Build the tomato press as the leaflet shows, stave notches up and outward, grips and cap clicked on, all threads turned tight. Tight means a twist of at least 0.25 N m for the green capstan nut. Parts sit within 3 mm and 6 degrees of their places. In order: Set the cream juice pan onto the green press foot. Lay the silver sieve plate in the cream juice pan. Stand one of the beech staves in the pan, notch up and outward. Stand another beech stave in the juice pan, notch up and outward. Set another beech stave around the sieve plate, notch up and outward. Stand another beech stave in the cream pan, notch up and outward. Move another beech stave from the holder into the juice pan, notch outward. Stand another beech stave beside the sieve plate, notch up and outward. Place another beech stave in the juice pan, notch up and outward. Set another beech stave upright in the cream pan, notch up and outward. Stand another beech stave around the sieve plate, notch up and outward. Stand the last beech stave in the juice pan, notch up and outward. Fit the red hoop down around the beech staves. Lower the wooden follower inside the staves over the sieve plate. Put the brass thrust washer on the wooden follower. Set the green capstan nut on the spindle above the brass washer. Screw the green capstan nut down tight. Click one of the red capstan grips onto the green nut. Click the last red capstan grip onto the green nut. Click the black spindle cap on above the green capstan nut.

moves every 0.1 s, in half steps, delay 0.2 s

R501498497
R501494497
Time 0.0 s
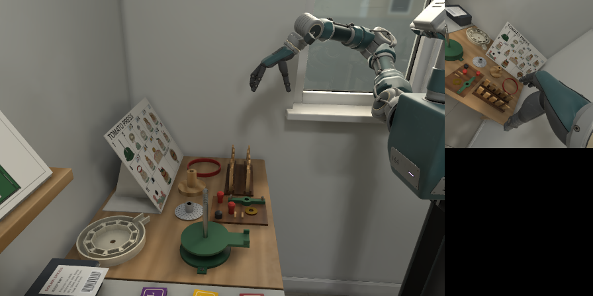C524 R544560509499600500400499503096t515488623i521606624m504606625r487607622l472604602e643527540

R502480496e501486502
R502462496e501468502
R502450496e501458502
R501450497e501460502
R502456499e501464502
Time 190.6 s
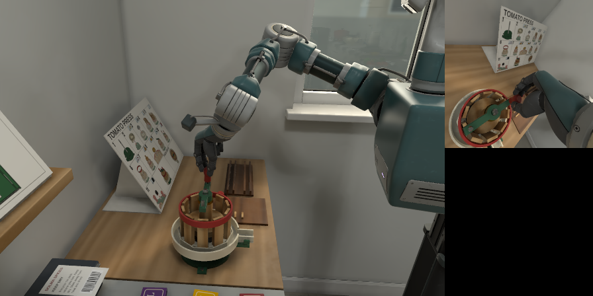C524 R492594426500600500452500588015t515532624i524560625m506564626r490540560l479540554e540523474

R502486496t500512497l500501498
R501476497t500511497i499497499e506484498
R499480498m500492497r499501499l500501499
Rt500511497
Ri500498499r500502499
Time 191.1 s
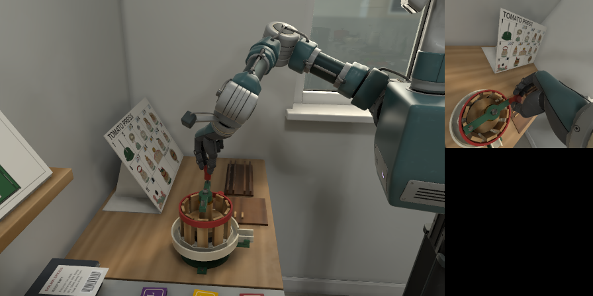C524 R491591426500600500452500588016t515531625i523560625m506564626r490541557l478542551e541520474

Rt500510497
hold
R502502499498500494500
R499506498495500489500
R497512499496500491500
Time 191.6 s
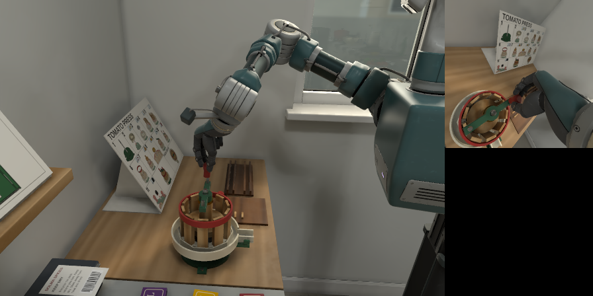C524 R491591426500600500452500588016t515531624i524560625m506564626r490543556l478542551e541521474

R500516500
R502520499499500498500t499511497
R503522498
hold
R502504496t500512496m500491496
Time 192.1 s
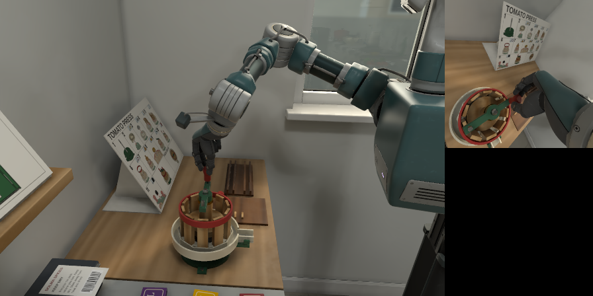C524 R491595427506600497452505588016t515531624i524560625m506564626r490543556l478542551e540524475

Rt500514496i499497499
Rm500490496
Rt500511497m500492497
Rt500504499i500499500m500497499
R501500497t500499500i500501500m500501500
R501498497t500499500i500502500m500501500
R502494496501500502500t500498500i500502500m500502500
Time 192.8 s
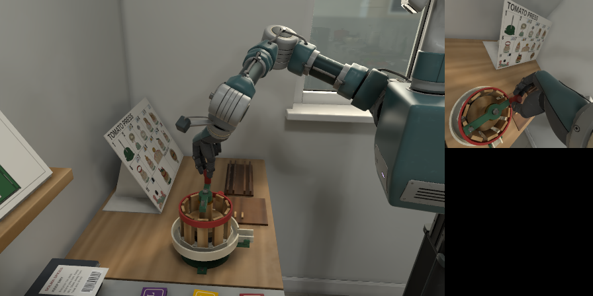C524 R491596427506600497452505588017t515530624i524560624m507565626r490543556l478542551e540524475

R507480496504500507500t500498500i500503500m500502500
R510466491506500513500t500495500i500505501m500505500r500499501l500499501
R514468481i500505501m500503500r500499502l500500503
R515478473501500504500i500504501r500498506l500499504
R512492475i500503500r500499504l501497504
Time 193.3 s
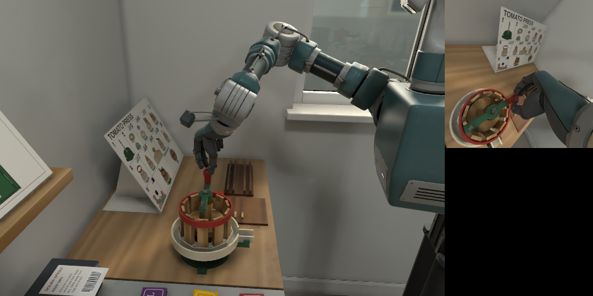C524 R493591425500600500452500588028t515525625i524566625m507570626r490542557l478542552e541521474

R509504482r500497504l501498505
R506520491r500498503e494504492
R504530495r500499503l500500502
R503524498l500500502
R503516498
